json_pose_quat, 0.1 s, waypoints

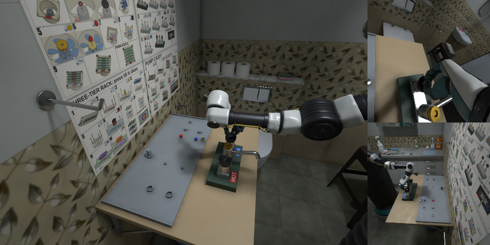R 455 -487 129, 0 0 -100, -83 -56 0, 16, tips 12 31 124, 24 61 125, 6 61 125, -10 42 56, -22 42 51. Base. Camera 594 200 638, 9 -83 -55, -100 -8 -3
{"arm": {"position": [0.455, -0.487, 0.129], "rotation": [0.001, 0.883, -0.470, 0.002], "gripper": 0.016, "thumb": [0.012, 0.031, 0.124], "index": [0.024, 0.061, 0.125], "middle": [0.006, 0.061, 0.125], "ring": [-0.010, 0.042, 0.056], "little": [-0.022, 0.042, 0.051]}, "base": [0.000, 0.000, 0.000]}

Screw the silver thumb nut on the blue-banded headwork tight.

{"arm": {"position": [0.455, -0.487, 0.130], "rotation": [-0.001, 0.883, -0.470, -0.001], "gripper": 0.001, "thumb": [0.019, 0.051, 0.117], "index": [0.022, 0.052, 0.122], "middle": [0.006, 0.053, 0.122], "ring": [-0.010, 0.043, 0.056], "little": [-0.021, 0.041, 0.052]}, "base": [0.000, 0.000, -0.001]}
